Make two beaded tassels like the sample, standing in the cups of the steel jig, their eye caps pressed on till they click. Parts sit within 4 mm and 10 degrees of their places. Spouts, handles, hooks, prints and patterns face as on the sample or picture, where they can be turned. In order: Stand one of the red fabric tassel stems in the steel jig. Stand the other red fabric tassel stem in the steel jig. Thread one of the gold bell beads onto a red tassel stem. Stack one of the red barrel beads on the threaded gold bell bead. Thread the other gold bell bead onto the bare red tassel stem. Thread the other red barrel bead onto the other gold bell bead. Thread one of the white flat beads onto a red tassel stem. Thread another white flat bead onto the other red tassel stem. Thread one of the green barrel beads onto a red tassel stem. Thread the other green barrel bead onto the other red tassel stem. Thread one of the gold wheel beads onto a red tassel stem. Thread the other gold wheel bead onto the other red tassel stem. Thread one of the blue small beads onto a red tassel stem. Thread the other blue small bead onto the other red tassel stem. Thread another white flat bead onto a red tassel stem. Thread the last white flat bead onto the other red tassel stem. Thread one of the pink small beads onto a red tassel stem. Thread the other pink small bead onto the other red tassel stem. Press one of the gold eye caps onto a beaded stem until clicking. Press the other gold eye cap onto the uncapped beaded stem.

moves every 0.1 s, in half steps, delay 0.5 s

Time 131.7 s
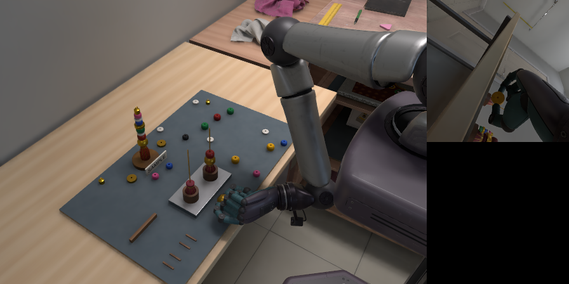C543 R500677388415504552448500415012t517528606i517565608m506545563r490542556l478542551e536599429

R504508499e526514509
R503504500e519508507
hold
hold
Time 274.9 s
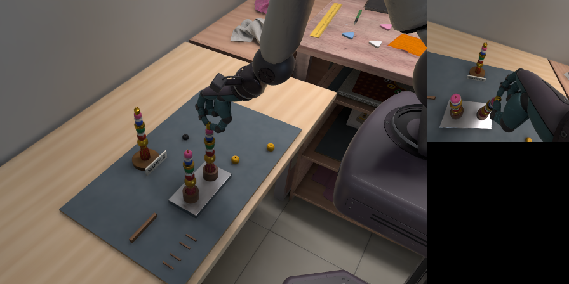C543 R495641411480597484439501579003t518534606i518558608m506545563r490543556l478542551e535506384

Rt500497500i500504500
Rt500494500i499505499
Rt500493500i499508499m500499505r500498504l501498503
Rt500496500i499506500m500499506r500499504l500499503
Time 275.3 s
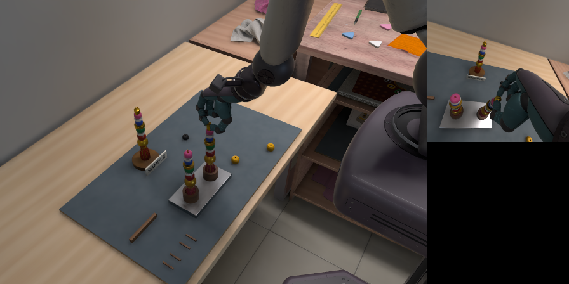C543 R495642411480597484440501580003t518534606i518558608m506545563r490543556l478542551e534507384

Rt500499500i500503500m500500506r500498507l501498506
Rt500501500m500500506r500500504l500499503
R504492505500504500500m500500505r499500504l501498504
R509478511500506500500m500499504r500500502l501499503
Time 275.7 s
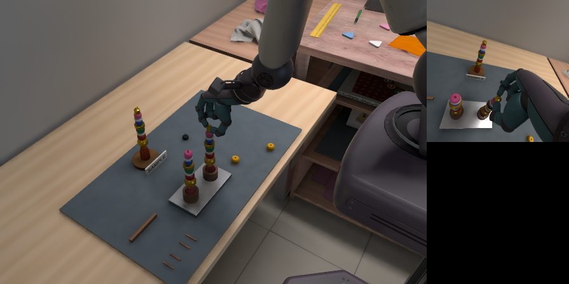C543 R495643411480597485441501581009t518529606i518562608m506545563r490543556l478542551e532508384

R515470529500512500500r500500502
R523468557500518500500m500500501r500500502l500500502
R522480587500524500500m500500501r500499501
R517500612500524500500r500499501
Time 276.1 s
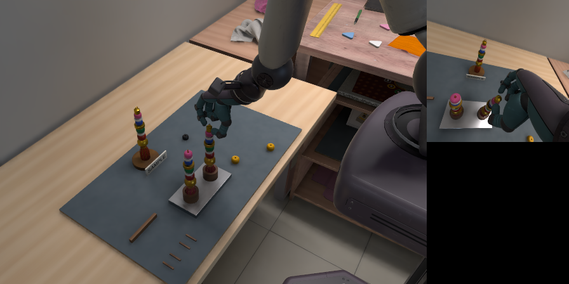C543 R495643411480597485441501581013t518527606i518566608m506544571r490541562l478540556e532508384

R511520626501524502500r500499501
R506538629501522502500
R502548631500520500500
R499554628500518500500
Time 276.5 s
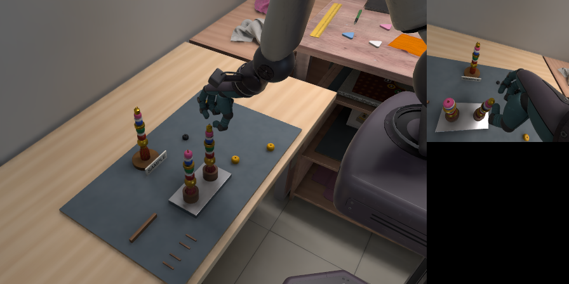C543 R497639416479597486447501585012t518528606i518566608m506544574r490541565l479539559e537504385

R496558625500518500500
R495562623501518502500
R491566621501518502500
R490570620501518502500
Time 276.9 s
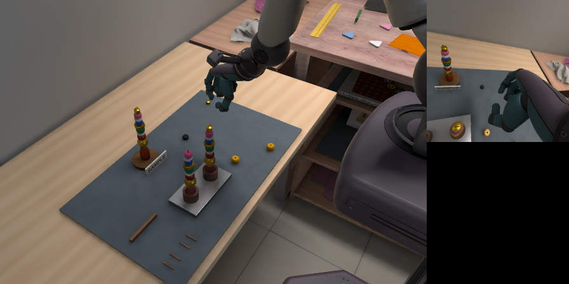C543 R498643437477597489459500591012t518528606i518566608m506543574r490540566l479539560e536511397

R487572617500518500500
R487576614500518500500
R486580607503520500500
R487586598503522500500
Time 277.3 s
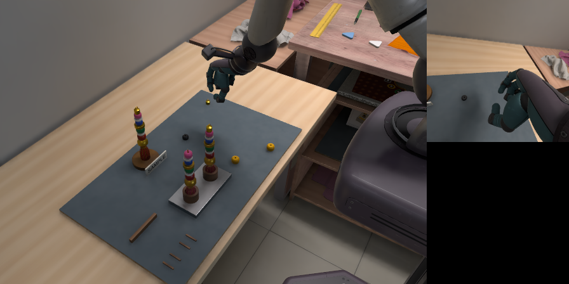C543 R497653458476597491468501595012t518528606i518566608m506543574r490540566l479539560e534523410

R487582577503522500500
R492568552500520500500
R497548527500514500500
hold
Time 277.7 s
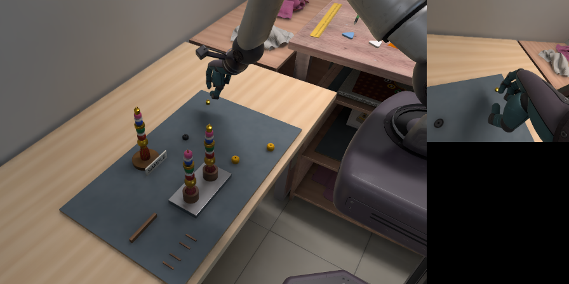C543 R494665478475597493478501598012t518528606i518566608m506543574r490540566l479539560e531539420

hold
hold
hold
R501510502
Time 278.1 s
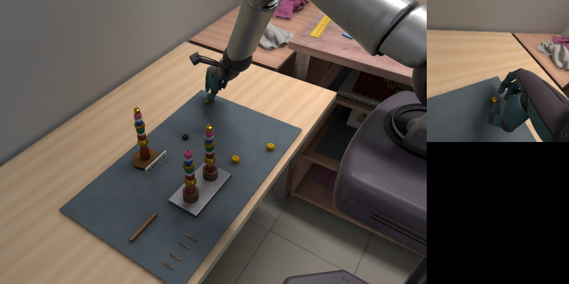C543 R492678490475597496490501599012t518528606i518566608m506543574r490540566l479539560e526554423

R501522504t500501500
R501530504t500503499i500498499m500500499r500500499l500500499
R501528502t500502500i500497500m499500500r500501500l501500500
R500518500i500498500m500500499r500500499
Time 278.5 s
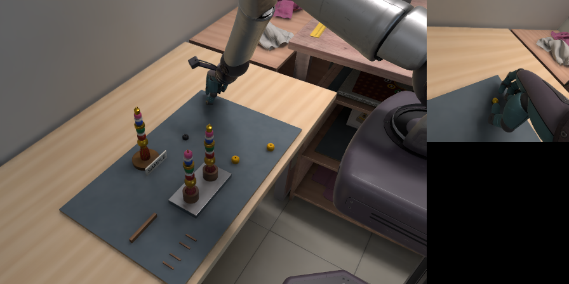C543 R492680491475597497492501600012t518528606i518566608m506543574r490540566l479539560e525555422

Rt500503499i500497499m500500498r500500498l500501498
Rt499500500i500499500m500500501r500499500l500501500
Rt500502499i500497499m500500499r500500499l500500499
Rt500503501i500496501m500500502r500500502l500500502
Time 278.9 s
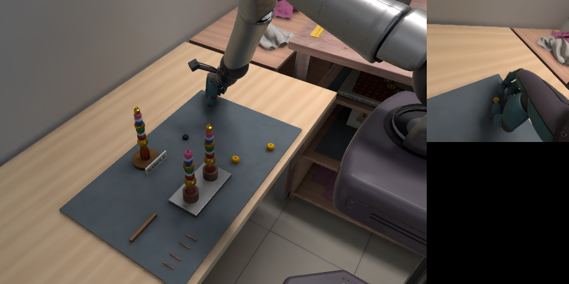C543 R492684492475597497492501600010t518529606i518566607m506543574r490540566l478539559e525559423

hold
Rt500503501i500496501r500500501l500500501
hold
Rt500500499i500498499m500500499
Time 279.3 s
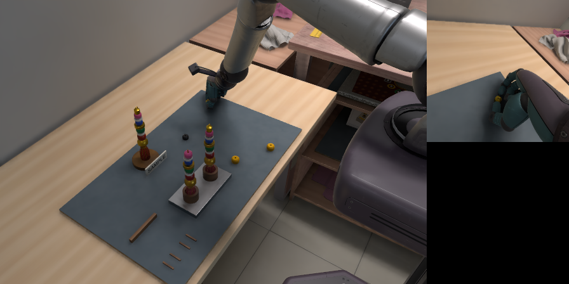C543 R492686492475597497492501600007t517531606i518563607m506543573r490540565l479540559e524561423

Rt501502497i501496497m500500497r500500497l500500498
Rt501504497i501495496l501500497
Rm500500497r500500497
Rt500505499i501494498m500500497r500500497l501501497
Rt500505498m500500497r500500497
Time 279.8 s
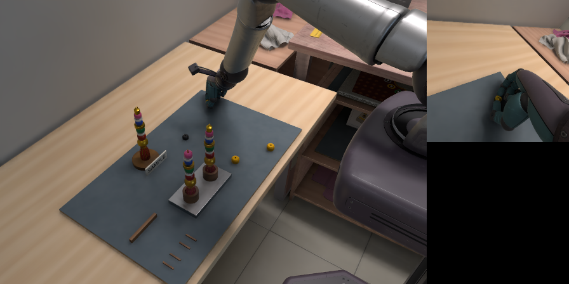C543 R492686492475597497492501600003t517534607i518560609m506543574r490540566l479539560e524561423

Rm500500497r500500497l500500498
Rt500506498i501494497m500500497r500500497l500500498
hold
Rm500500497r500501497l500501498
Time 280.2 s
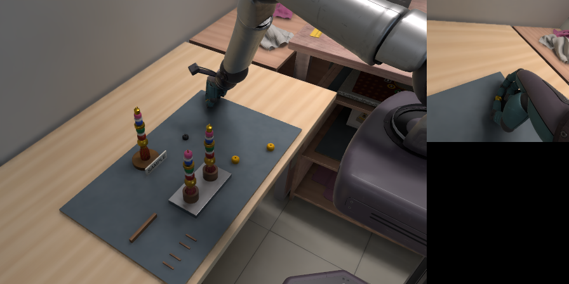C543 R492686492475597497492501600002t518534605i518559607m506543571r490540563l479539557e524561423

hold
R502496499
R502482499501494502500m500501498r499501499l500501498
R501464492501488502500
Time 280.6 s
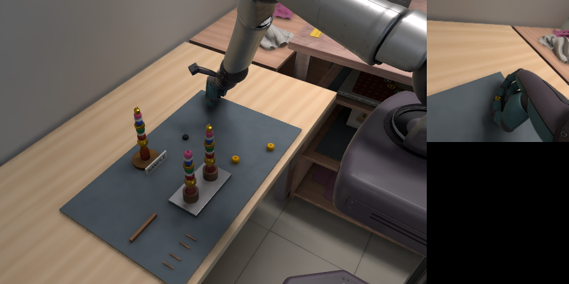C543 R492686492475597497492501600002t518534606i518558608m506543567r490540559l479540554e524561423

R499432474500476500500
R498408452500468500500m500501499r500502499e552400511
R497394429500462500500
R495394409500462500500
R492400396500462500500
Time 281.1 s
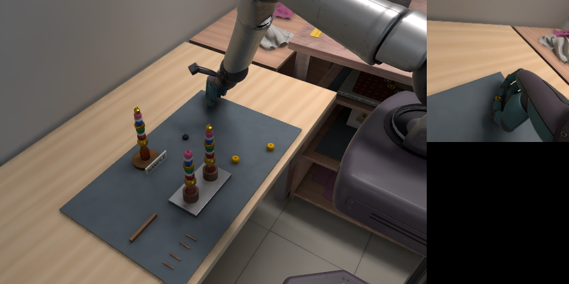C543 R492684492475597497490501600002t518534606i518559608m506544564r490541557l478541552e526558424

R491406386500464500500
R492414380498466501500
R492420375498468501500
R492426372498468501500
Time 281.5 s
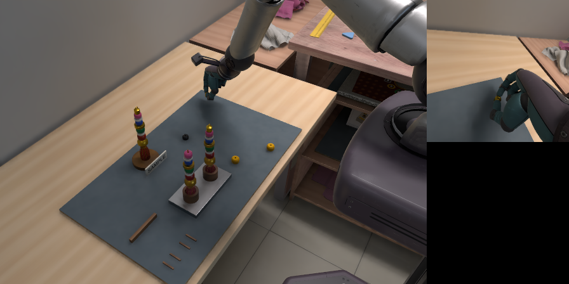C543 R492670484476597493473500596003t518534606i518559608m506545563r490543556l478542551e534540424

R493432369499468498500
R491436367499468498500
R493442366499470498500
R492448362498468501500
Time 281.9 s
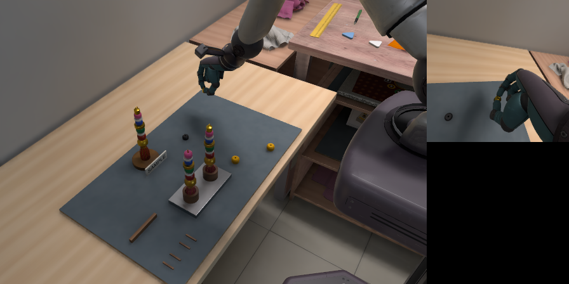C543 R490655465477597489455500589003t518534606i518559608m506545563r490543556l478542551e540524418

R492456362498468501500
R492466359498466501500
R491476358500464500500
R489492359499462498500e487484451
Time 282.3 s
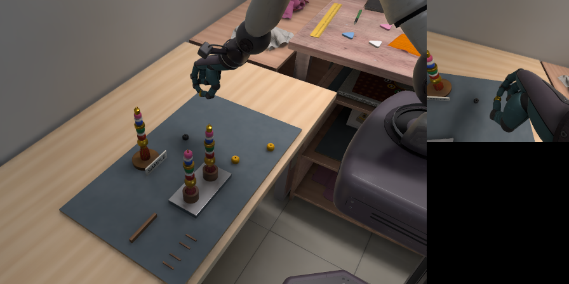C543 R489644443480597485439500580003t518534606i518559608m506545563r490543556l478542551e544512407

R489508367499460498500
R489520393498466501500
R493524424498474501500
R496518459
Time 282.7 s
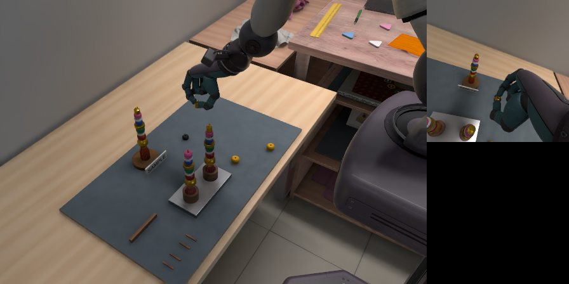C543 R487637420483597481426500567003t518534606i518559608m506545563r490543556l478542551e546505398

R500508482500492500500
hold
hold
hold
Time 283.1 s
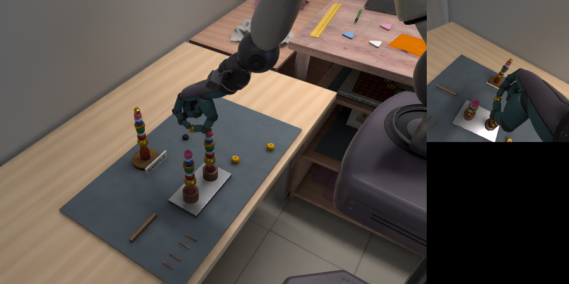C543 R485638400488597478413500550003t518534606i518559608m506545563r490543556l478542551e541505393

hold
R498500494500502500500
R495500488500504500500
R494500484500506500500
